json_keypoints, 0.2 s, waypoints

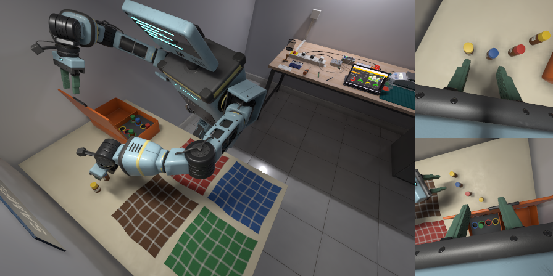R 564 -210 389, 36 8 -93, 23 -97 1, 50. L 633 12 129, 23 -44 -87, -89 -46 0, 47. Base. Camera 638 592 831, -49 -45 -74, -72 69 6
{"right": {"points": [520.5, -219.0, 500.9, 556.0, -176.0, 389.1, 571.9, -243.9, 389.8]}, "left": {"points": [606.2, 65.1, 233.7, 603.9, -3.2, 129.6, 663.0, 27.8, 129.3]}, "base": [0.0, 0.0, 0.000]}

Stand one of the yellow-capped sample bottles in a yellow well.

{"right": {"points": [520.2, -219.0, 500.4, 555.6, -176.0, 388.6, 571.5, -244.0, 389.3]}, "left": {"points": [647.8, 59.4, 205.7, 646.9, -9.1, 101.7, 705.8, 22.4, 101.9]}, "base": [0.0, 0.1, 0.000]}
